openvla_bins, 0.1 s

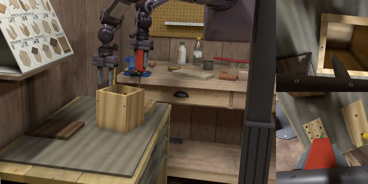R 13 -139 1865, -6 98 19, -86 -15 48, 42. L -143 -43 1662, -2 97 26, 85 15 -50, 45. Base. Camera 595, 2 -97 -26

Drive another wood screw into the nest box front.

128 131 129 131 129 127 74 128 128 128 128 128 128 104 128 128 128
